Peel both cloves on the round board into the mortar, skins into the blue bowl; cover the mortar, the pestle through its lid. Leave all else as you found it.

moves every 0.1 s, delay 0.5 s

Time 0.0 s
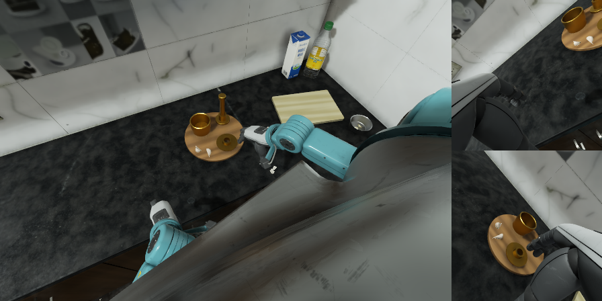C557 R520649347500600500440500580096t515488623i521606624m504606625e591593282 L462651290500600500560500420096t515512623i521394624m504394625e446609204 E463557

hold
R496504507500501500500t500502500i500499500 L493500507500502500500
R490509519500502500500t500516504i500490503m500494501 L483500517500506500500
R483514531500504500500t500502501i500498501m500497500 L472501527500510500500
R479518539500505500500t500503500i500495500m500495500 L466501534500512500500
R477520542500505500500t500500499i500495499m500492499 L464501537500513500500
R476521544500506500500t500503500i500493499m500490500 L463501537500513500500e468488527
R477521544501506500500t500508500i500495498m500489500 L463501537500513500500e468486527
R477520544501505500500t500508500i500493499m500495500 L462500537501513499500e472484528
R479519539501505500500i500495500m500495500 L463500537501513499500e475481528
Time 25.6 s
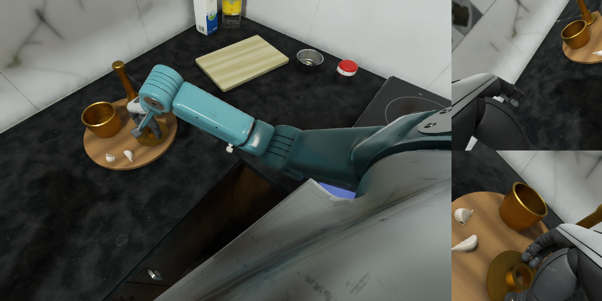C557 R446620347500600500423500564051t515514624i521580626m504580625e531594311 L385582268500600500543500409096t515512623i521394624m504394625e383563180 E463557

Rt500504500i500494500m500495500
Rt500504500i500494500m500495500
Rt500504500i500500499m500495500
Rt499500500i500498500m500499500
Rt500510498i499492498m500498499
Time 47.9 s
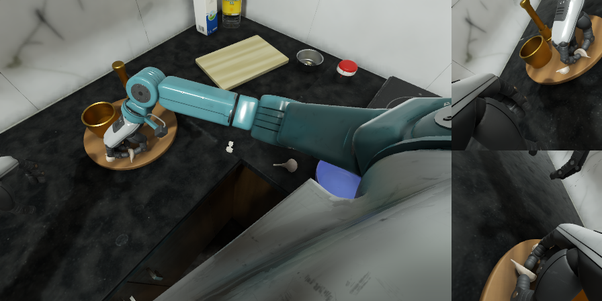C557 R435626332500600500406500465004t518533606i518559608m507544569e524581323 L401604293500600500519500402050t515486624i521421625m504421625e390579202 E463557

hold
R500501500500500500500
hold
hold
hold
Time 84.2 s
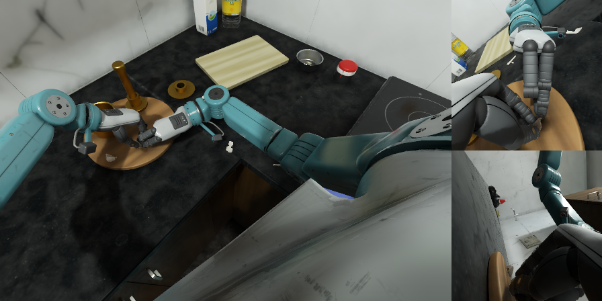C557 R445620335420561496457439433000t514540623i517548624m506543573e542598308 L439622338507600495437501422001t513462624i519447624m504445625e412567253 E463557

Rt502496500i500504501m500500497
Ri498504501m500500497
R498500500m500501498
R497500499t502508497i501494497m500501500
R496499499t504528486i505474484m500500502
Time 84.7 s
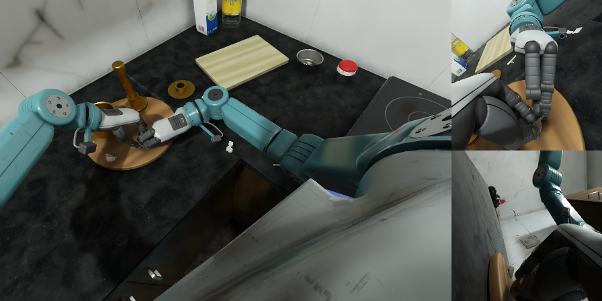C557 R445620335420561496457439433000t513541622i521548624m506544568e542598308 L439622338507600495437501422001t513462624i520447624m504445625e412567253 E463557

R497500499t508542472i509461467m500500501 Lt503479492
Rt507536477i508467474m500500497
R499500500t509521488i505484488m500500497
Rt507512495i501497499m500500497
Rt508513494i502495498m500499498 L500504499
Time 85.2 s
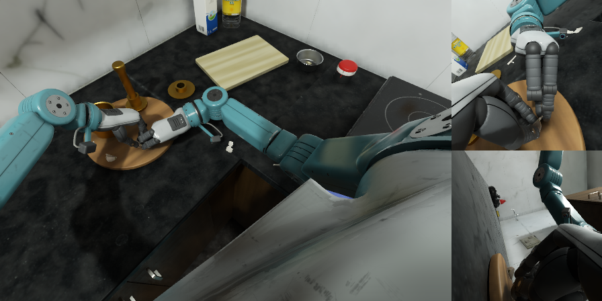C557 R444620334421561496457439433000t514539621i520547623m506544566e542598308 L439622338507600495437501422001t513462624i520447624m504445625e412567253 E463557

Rt508515493i502491494m500499499
Ri503488491
Rt506514493i503489490
Rt506514492i503492493
Rt505510494i501498498m500500498 Lt504479492m500507497
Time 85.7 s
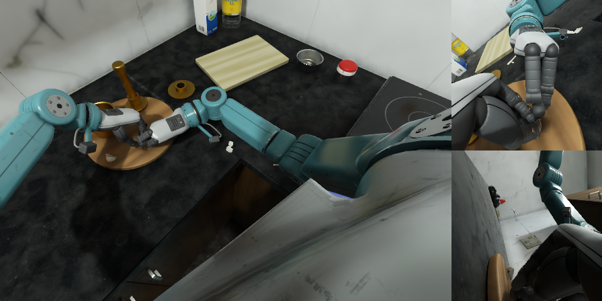C557 R444620334420561496457439433000t511559612i521528613m506546565e541598308 L439622338507600495437501422001t513461624i520447624m504445625e412567253 E463557

R502499500502498499500t504504497i501504503m500501498
R504498499504493497500t503498501i500509507m500501498 L500505499
R506496498506489495500t502492504i499514509m500501498
R506496498507488495500t502486507i499518511m500501498 L500506499
R506496499507488495500t501480508i500523512m500500498
R506496498506488495500t500483507i502518509m500497499e496487517 L500507499
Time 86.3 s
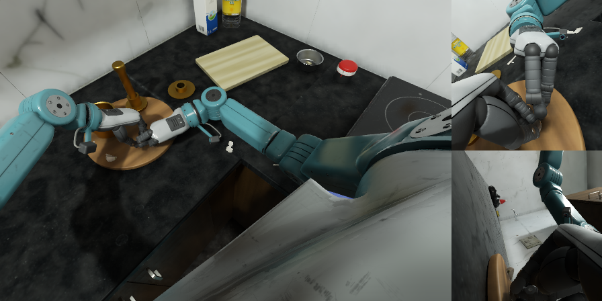C557 R444620334421561496457440433000t512561613i522523610m506548565e542598308 L439622338507600495437501422001t513461624i520447624m504445625e412567253 E463557

R505497499504491496500t499488504i500513506m500497501
Rt500487503i500514505m500497505
Rt502486502i499515502m500497508
Rt503489502i498513500m500499506
Ri498509499m500500506
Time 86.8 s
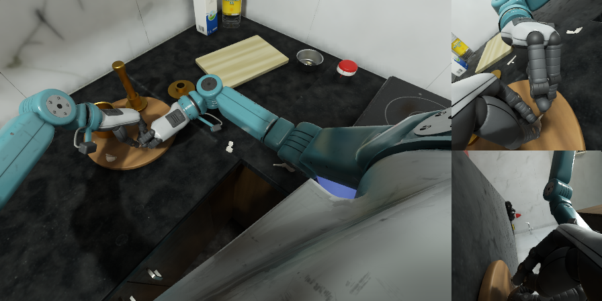C557 R447618333427567489467451419000t510548618i520542622m506549563e540592315 L439622338507600495437501422001t514461624i520447624m503445625e412567253 E463557

Rt502498501i498504499m500500504
Rt502500501
Ri498499500
Rt501501500
hold
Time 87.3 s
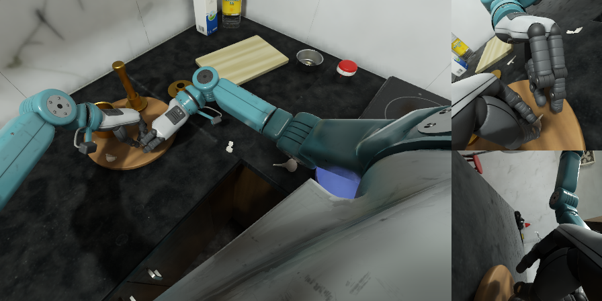C557 R448618332429570487471454416009t512529623i519563627m506544570e540591317 L439622338507600495437501422001t514461624i520447624m503445625e412567253 E463557

Rt501501500
hold
Ri499500499
Ri499500500 Lt505479491i500511495m501506497
hold
Rt500499500
R498502500501506498500t500501500i500499500 L500506499
R497503499501511496500t500502500 L500505499
R497503499501514496500t501504499i501494498 L500504499
